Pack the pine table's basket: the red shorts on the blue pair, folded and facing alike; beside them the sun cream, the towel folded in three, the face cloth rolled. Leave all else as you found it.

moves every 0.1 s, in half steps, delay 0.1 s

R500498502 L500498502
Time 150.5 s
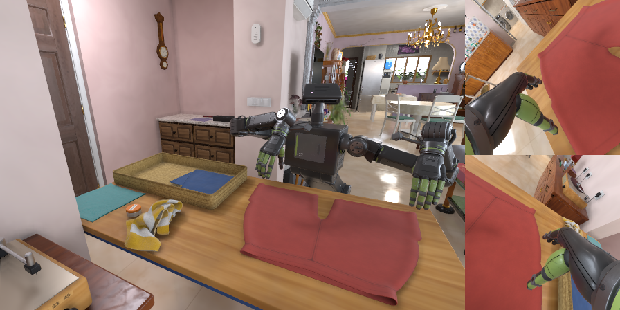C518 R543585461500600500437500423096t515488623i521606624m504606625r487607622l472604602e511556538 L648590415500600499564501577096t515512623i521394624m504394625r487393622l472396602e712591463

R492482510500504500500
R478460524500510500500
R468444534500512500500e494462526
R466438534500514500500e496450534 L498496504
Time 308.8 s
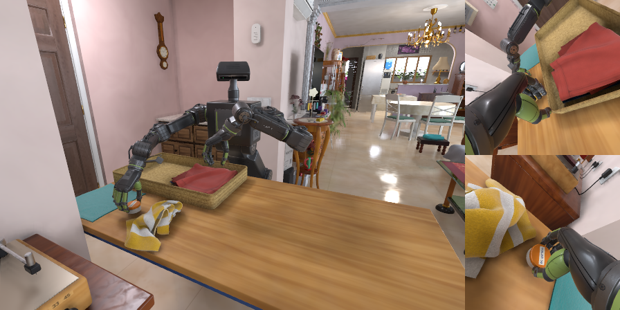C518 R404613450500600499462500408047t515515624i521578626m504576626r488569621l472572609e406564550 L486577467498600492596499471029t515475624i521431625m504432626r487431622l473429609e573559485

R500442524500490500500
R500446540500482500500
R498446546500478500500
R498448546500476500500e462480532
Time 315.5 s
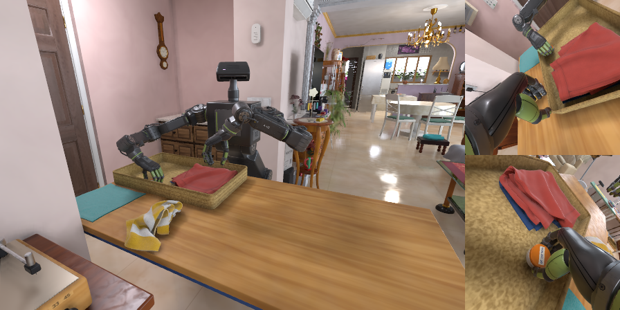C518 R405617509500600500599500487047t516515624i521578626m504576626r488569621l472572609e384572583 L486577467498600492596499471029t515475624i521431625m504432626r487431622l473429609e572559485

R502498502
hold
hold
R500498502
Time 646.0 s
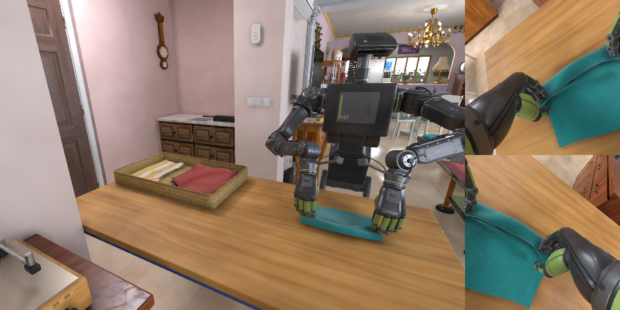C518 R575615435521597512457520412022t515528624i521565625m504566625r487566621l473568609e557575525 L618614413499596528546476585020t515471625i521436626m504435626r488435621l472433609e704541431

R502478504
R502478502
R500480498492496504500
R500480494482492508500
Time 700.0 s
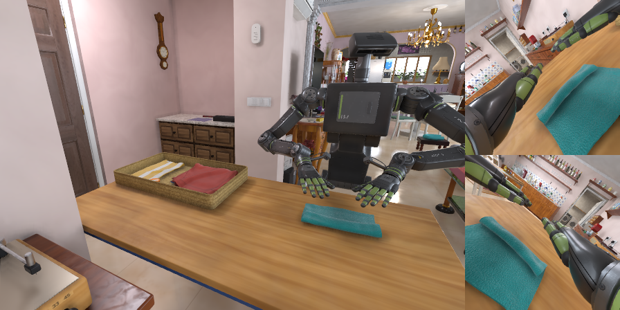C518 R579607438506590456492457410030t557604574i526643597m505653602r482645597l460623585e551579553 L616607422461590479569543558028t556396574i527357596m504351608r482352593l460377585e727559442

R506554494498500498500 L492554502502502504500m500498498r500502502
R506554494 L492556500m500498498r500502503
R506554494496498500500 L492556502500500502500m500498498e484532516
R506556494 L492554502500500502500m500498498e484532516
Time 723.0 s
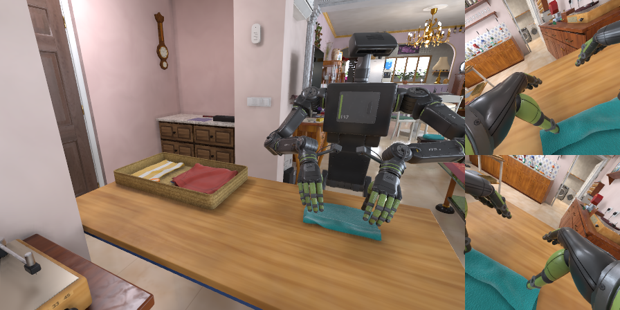C518 R573598419514594469465476410096t515488623i521604625m504607625r487607622l472604602e556576529 L604597404464593492545524586096t517512623i521394624m504394625r488393622l472398604e710554436

R504502514498502502500t500517501m500488500 L506502510498500500500t499485501r500512500l500511505
R506506520496502502500i500488500m500490499r500489500 L510506514496500500500i500513500m500512500r500511500
R506508520494502502500t499509499i500490499m500489499r500489500l501494503 L510506516494500502500i500511500m499512500r500512500l500511502
R506506520t499514500i500490500m500488500r500488500l501493503 L510508516494502502500i500513500m499512500r500512500l500512501
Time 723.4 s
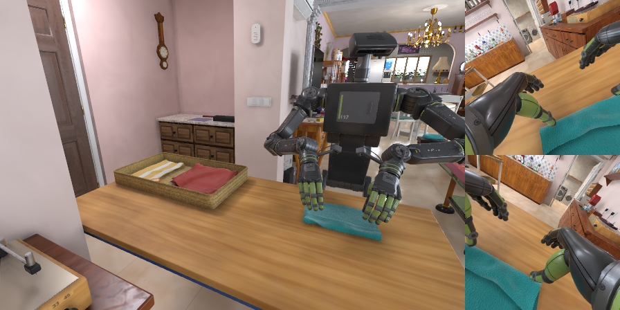C518 R574599421513594467464474410072t516505624i521590626m504594625r487594622l472596606e556578531 L605599406464593491545526585073t515496627i521409625m505408625r488406622l472409609e711555436

R506508520496502502500t500513500i500489500m500488500r500488500l500492502e496506518 L508506514496502502500t500498498i500512500m500512500r500511500l500511500
R506508518t500505500i500490500m500488500r500488500l500487501 L508508514496500500500t500492499i500511500m500511500r500512500l500503499
R506508520496500502500t500502500i500495500m500495500r500495500l500488500 L508508514496500500500t500489500i500505500m500505500r500505500l500503500
R506506520494500502500t500502500i500496500m500495500r500495500l500495500 L508506514496502502500t500488500i500504500m500504500r500505500
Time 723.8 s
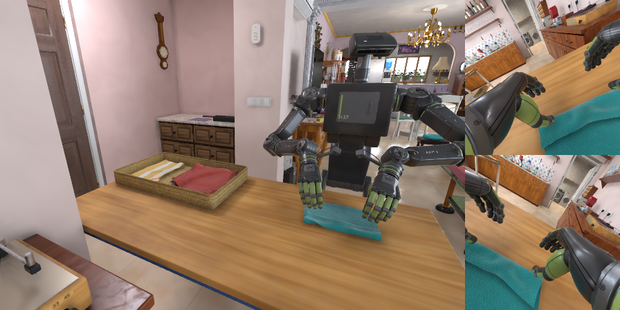C518 R575601425511593464463471412046t515517624i521577625m504578625r487578622l473583609e556580536 L607601409463592488545530584053t515491624i521424625m504423625r488422622l472421609e713558438

R506506520m500497500l500496500 L510506514494502502500t500498500i500502500r500502500
R506508520496502502500t500501500m500499500 L510506516t500495499i500505499m500504499
R506508520496502502500t500506499i500495499m500498500 L510506516496500502500t500499500i500501500m500501500
R506506520496502502500t500502500i500498500m500499500 L508508514496500502500t500492500i500503500m500501500
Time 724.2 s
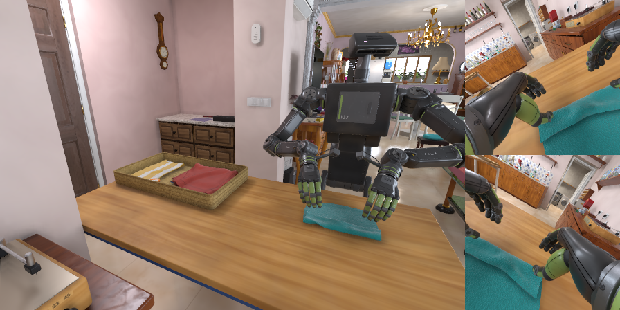C518 R576603429510592461463467413041t515519624i521574625m504575625r487576622l473577609e557582541 L609602412462591485546533583041t515483624i521428625m504426625r488425622l472423610e715560439

R506506518496502502500t500500501i500501500 L508508514494502502500t500500501i500498500m500499500
R506506518496502502500t500498500 L508506514t500499500i500498500m500499500e508504504
R506508520496502502500t500498500 L510508514496500500500e506504504
R506508520496502502500 L510506514494500500500e506506504
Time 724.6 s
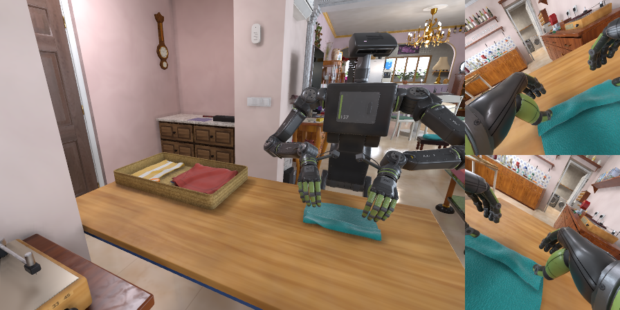C518 R577604433508590458462464415039t515520624i521574625m504574625r487575622l473577609e558584545 L611604414461590482546536581040t515481625i521426625m504426625r488425622l472423610e718562441

R504508520496500502500 L510506516494502502500
R506506520494500502500 L508506514496502502500
R506506518 L508508514496500502500
R504512514496502500500 L506512512496500502500
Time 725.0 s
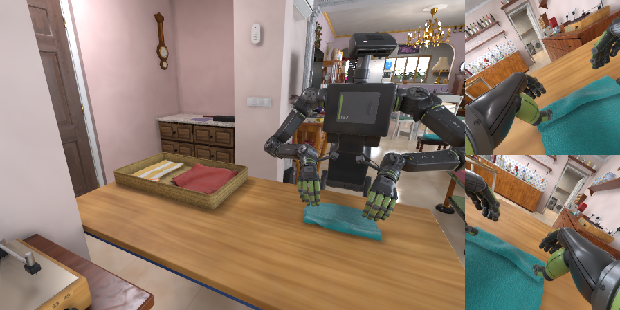C518 R579607437506589455462460416040t515519624i521574625m504574625r487575622l473577609e559587550 L612606417460589479546540579040t515481624i521426625m504425625r488425622l472423610e720564442

R502520508496502502500 L504520506
R502526504 L502526502498500500500
R502528502498500502500 L500528502496500502500
R502526502496500500500 L500526502496500502500
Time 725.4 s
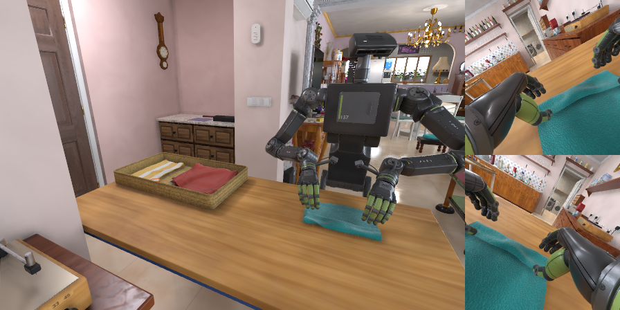C518 R579611438505588453462458417040t515519624i521574625m504574625r487575622l473577609e562589554 L613611418459588477546542579040t515481624i521426625m504425625r488425622l472423610e720567444

R502526502496500500500 L502526502
R498518500 L502518500498500500500
R496508494 L498506498
R496500490 L496498496
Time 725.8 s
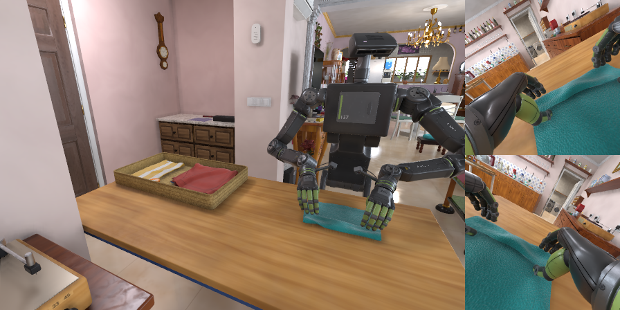C518 R579616438505587451462456418040t515519624i521574625m504574625r487575622l473577609e565591555 L613616418458588476546543578040t515481624i521426625m504425625r488425622l472423610e720570446

R496498490 L496498494
R496498492 L498498494
R496496492 L498498494
R494496490 L496498494
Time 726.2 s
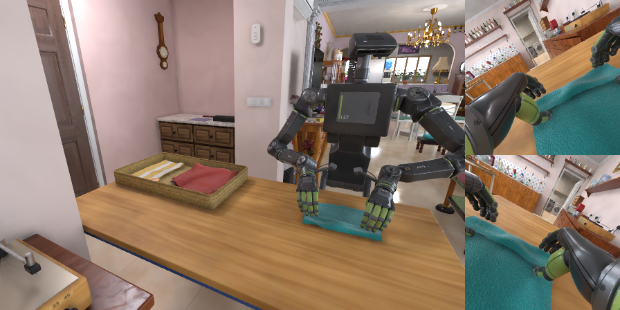C518 R577617435505587451462457418040t515519624i521574625m504574625r487575622l473577609e564590553 L612616416458588476546543578040t515481624i521426625m504425625r488425622l472423610e719570446

R494498490 L496496494e494494494
R496498492 L498496494e496492494
R496498492 L498498494e496496498
R494498490 L498500494e496498498
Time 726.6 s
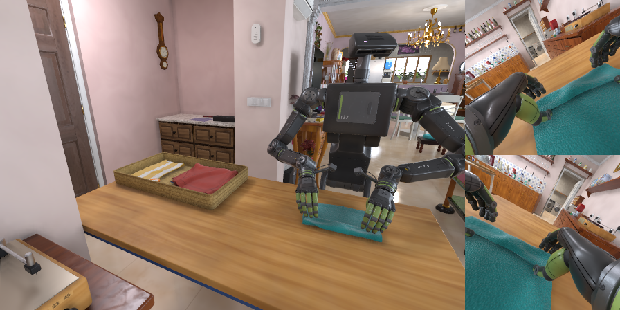C518 R576616433505587451462457418040t515519624i521574625m504574625r487575622l473577609e564590551 L611616414458588476546543578040t515481624i521426625m504425625r488425622l472423610e718569445

R494498490 L498498494
R496498492 L498498494
R496496492 L496498494
R496498494
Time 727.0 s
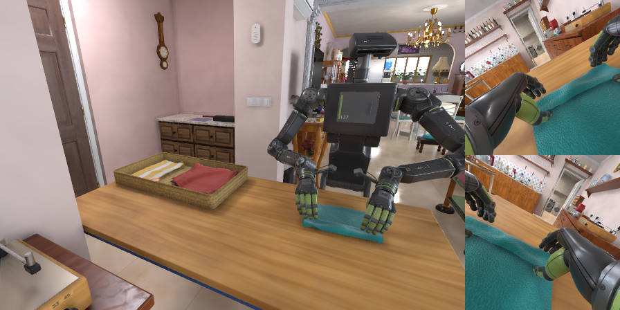C518 R575617431505587451462456418040t515519624i521574625m504574625r487575622l473577609e564589549 L611616413458588476546543578040t515481624i521426625m504425625r488425622l472423610e717569445

R498498498
hold
hold
Rt500499500i500501500m500502500r500501500l500502500 Lt500502500i500498500m500499500r500499500l500498500
R500498498508500498500t500490500i500510500m500511500r500510500l500511500 L498498498508500498500t500508500i500492500m500492500r500492500l501493500
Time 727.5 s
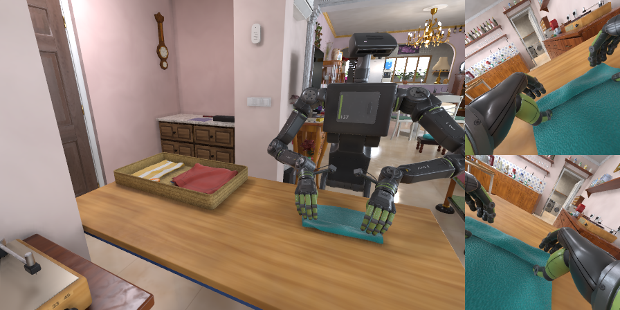C518 R575616430505587451462456418040t515519624i521574625m504574625r487575622l473577609e564589548 L610616412458588476546543578040t515481624i521426625m504425625r488425622l472423610e717569445

R498498496516500494500m500510500 L496498496514500494500
R498498494518500492500t500491500l500507500e476474470 L496496494518500490500t500507500l500494500
R498500496518500492500t500494500 L496498496518500490500t500505500
R496500496520500492500 L496500496518502490500
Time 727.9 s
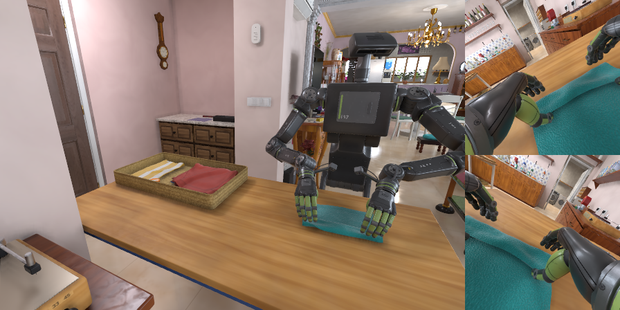C518 R574617429509592461461467414059t515510624i521584625m504584625r487585622l472588609e561586544 L610616411463592485547532582055t515488624i521418625m504418625r488417622l473415610e715566442

R496502494522500490500 L498502498520502488500t500501500
R498502494522500490500t500498500 L498502496520500488500
R498502494522500490500 L498502494520500488500
R498504494522500492500 L498502494520500488500t500499500e476474484
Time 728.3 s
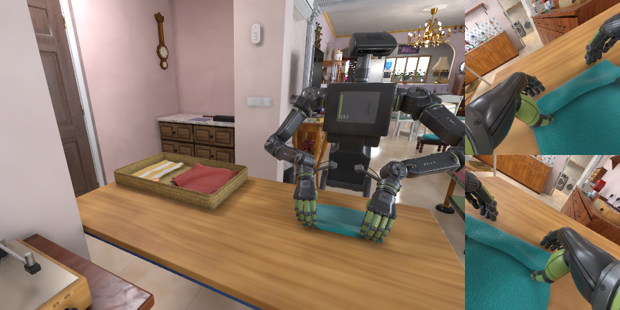C518 R574618428516596476459485410062t515507624i521584625m504584625r487585622l472587609e558582537 L609618411471596499550516585057t515489624i521418625m504417625r488417622l472415610e711560439

R498502494520500492500t500501500 L498502496518500490500
R498500498512500494500 L498500498510500494500
Rt500502500 L500498502504500498500
hold
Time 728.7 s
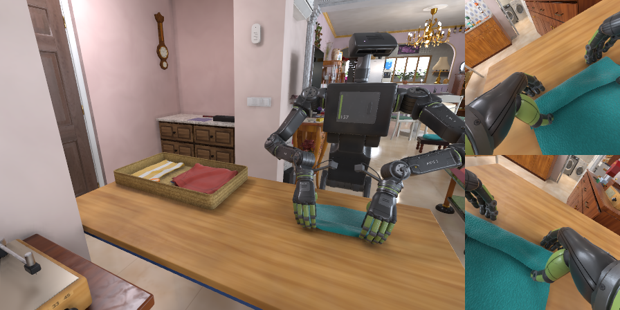C518 R573619427521597488458498409062t515508624i521584625m504584625r487585622l472587609e557578531 L609618410477597509551504586056t515489624i521418625m504417625r488417622l472415610e707556436

L502496502
R500498500t500506500i500494500m500494500r500494500l500495500 Lt500494500i500506500m500506500r500506500l500504500
R500498498502500500500t500502500i500499500m500499500l500494500 L498498498502500498500t500498500i500501500m500500501l500506500
R500496496504500498500t500507500i500497500m500498500r500494500l500494500 L496496496504500498500t500493500i500503500m500501500r500506500l500506499
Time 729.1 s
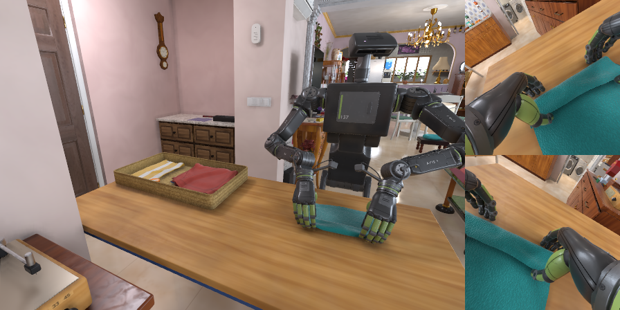C518 R573619427521597488458497409056t515511624i521582625m504582625r487582622l472584610e557578531 L609618410477597510551503586051t515486624i521421625m504420625r488420622l472417610e708556436

R498494494506498496500t500512499i500494500m500497500r500495500l500495500 L496496496506500496500t500496500i500505500m500505500r500505500
R496496494506498498500t501515498i500492499 L498496494506500496500i500505500m500505500r500505500l500504500
R498496496506500498500t501513498i500492499m500494499r500496500l500496500 L498496494504500496500t500496500i500505500m500505500r500504500l500504500
R498496496506500498500t501510498i500492499m500494499r500494500l500495500 L498496496504500496500t500496500i500504500m500505500
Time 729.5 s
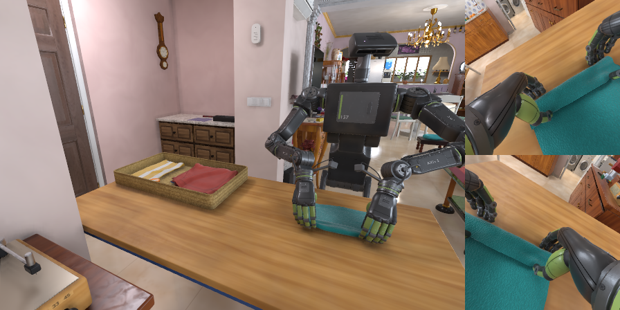C518 R573619426523597492459502409039t516523623i521575625m504579625r487576622l472578610e557577528 L608618409480597514551498586043t515482624i521425625m504424625r488426622l472423609e705555436

R498496496504500498500t500507499i500493499m500494499r500494500l500494500 L496496496506500496500t500499500i500501500m500501500r500502500l500503500
R498496496504500498500t500505500m500495500r500494500l500495500 L496496496506500498500t500495500i500503500m500502500r500504500l500505500
Rt499490502i500505501m500500501r500503500l500502500 L498496498t500489498i500506499m500503499r500505500e490490496
Lt501486497i500508499m500505499l500504500
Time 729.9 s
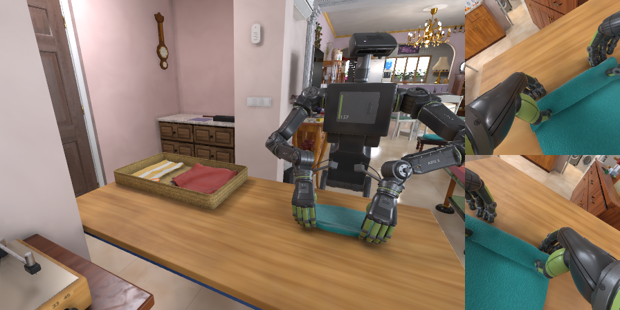C518 R572618425524597496459506409023t516532622i521568624m504572624r487570622l472572610e558576526 L607618408482597518551494586035t515478624i521429625m504427625r488430622l472428609e703553435

Lt500501500i500499500m500501500r500501500l500501500
Lt500500501i500500501m500501500r500502500l500503500
Lt500501501i500501500m500501500r500503500
Lt499505501i500498500m500499500r500497500l501496500
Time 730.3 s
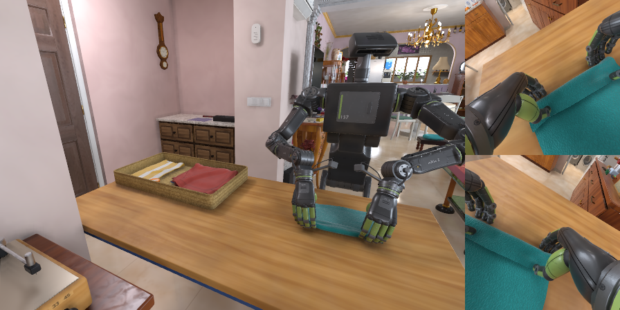C518 R572618425524597496459506409038t515520624i521574625m504574625r487575622l472576610e558575525 L607618408482597518551494586027t516472624i521432625m504430625r488433622l472432609e702552435

Lr500494500l501494500
hold
R500498502502500500500 Lt500503500l500498500
Li500499500
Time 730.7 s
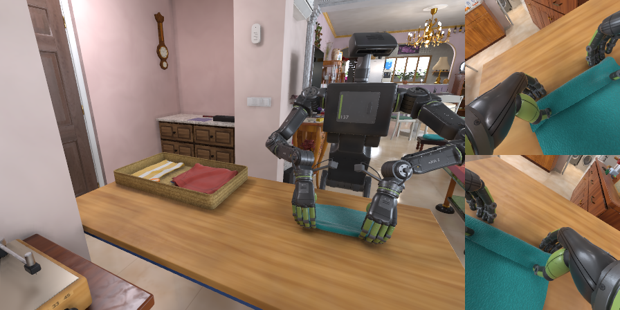C518 R572618425524597496459506409039t515520624i521574625m504574625r487575622l472576610e558575525 L607618408482597518551494586033t515477624i521429625m504429625r488428622l473427609e702552435

hold
hold
L502498502500500498500
hold
L500498502
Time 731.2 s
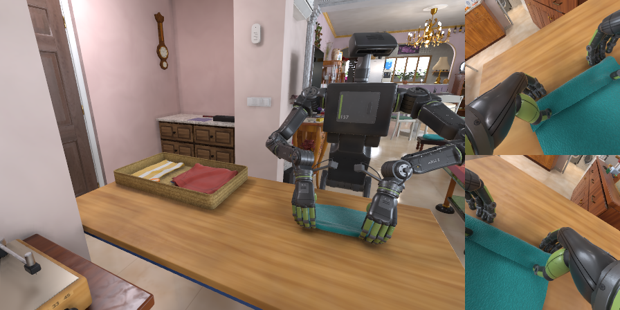C518 R572618425524597497459507409039t515520624i521574625m504574625r487575622l472576610e558575525 L607618408483597518551493586034t515478624i521429625m504429625r488428622l473427609e702552435

R502498504t500491500i500508500m500509500r500508500l500509500 L500498504t500509500i500491500m500491500r500491500l500491500
R502498506498502500500t500488500i500511500m500512500r500511500l501510500 L502498506t500512500i500488500m500488500r500489500l500490500
R504498508m500510500 L504498508500500502500r500490500
R504498508l500504500 L506498508l500495500
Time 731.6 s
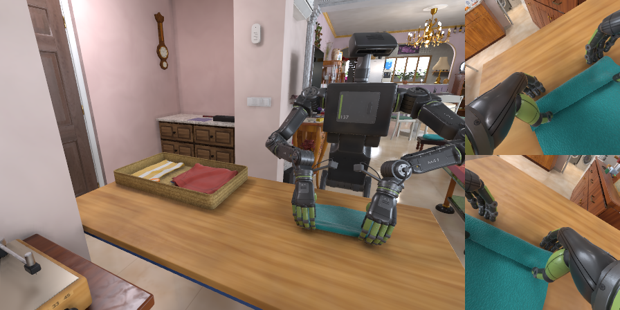C518 R572618425524597496458507409056t515512624i521582625m504583625r487583622l473585610e558575526 L607618408483597518551493586052t515486624i521419625m504419625r488419622l473418609e702552435

R504498508l500503500 L504498508
R504498510498500500500 L504498508
R504498510 L504498508
R504498508498500500500l499502499 L504498508498500502500
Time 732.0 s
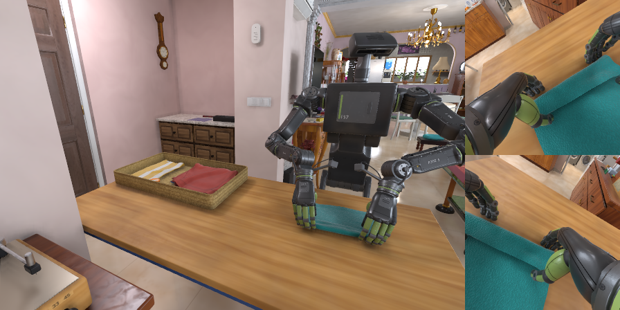C518 R573618427524597495458506409062t515508624i521585625m504585625r487586622l473588609e557576527 L608618410482597518551494586058t515489624i521417625m504417625r488416622l472414609e704553435

R502500508498500500500 L504498508
R502500506496500502500 L504500506496500502500
R502500504492500504500l500502499 L502500504492500504500
R504500504490500504500l500502499 L500500504492500506500
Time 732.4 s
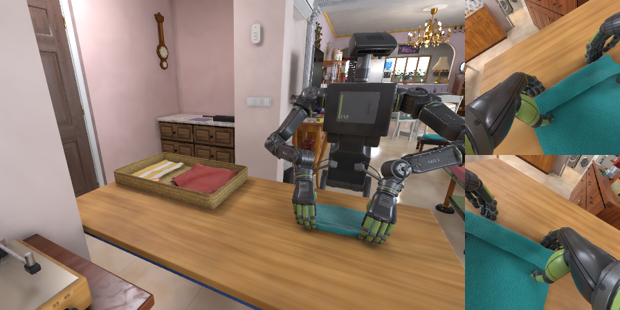C518 R574619428523597492458503409062t515508624i521585625m504585625r487586622l472587610e557577529 L609618411481597515551497586058t515490624i521417625m504417625r488416622l472414609e705553435

R502500504492500502500l500502499 L502500504494500504500
R502498502496500502500 L502500504496500502500
hold
Rl499503499
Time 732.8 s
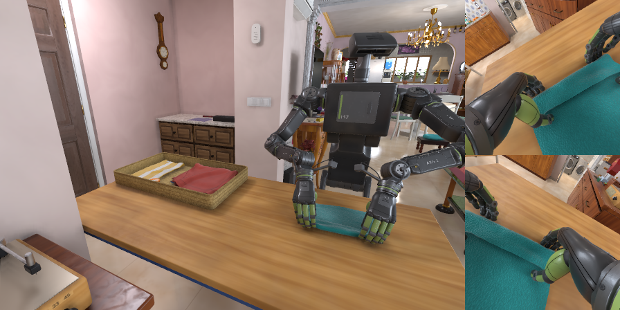C518 R574619428521597488458498409062t515508624i521585625m504585625r487586622l473585610e557579532 L609619411478597511551501586058t515490624i521417625m504417625r488416622l472414609e707555436

hold
R500500502t500509500i500491500m500492500r500492500l499498499 L500498500t500490500i500509500m500508500r500508500l500508500
R498500500t500513500i500487500m500488500r500488500l499494499 L500498498498498502500t500486500i500512500m500512500r500512500l500511500
R498500498498500502500t500513500i500488500m500488500r500488500 L498500498496498502500i500512500m500512500r500512500l500511500
R498498496t500507500i500497500r500494500l500493499 L498500498t500499500i500501500m501500500r500505500l500505500
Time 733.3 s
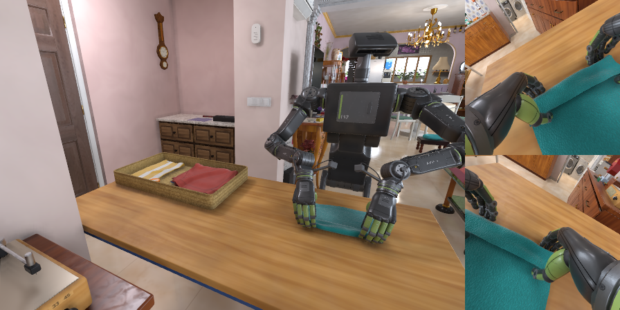C518 R573619428521597488458498409049t515515624i521578625m504579625r487579622l473582610e557579531 L609619410478597511551502586044t515482624i521424625m504423625r488423622l472421610e707555436

R498500496t500504500i500498500m500499500r500495500l500492500 Lt501494499i500503500m500501500r500505500l500505500
R498498496498500500500t500509498i500495499m500498499r500495500l500492500 L500498498498500500500t501488497i500506499m500502499r500504500l500504500
R500498498t501513498i500492499m500497499r500495500 L500498498t501486497i500508499m500505499
R498498498t501512498i500492499m500496499r500496500l500497500 L498498498t501489498i500506499m500504500r500503500l500503500
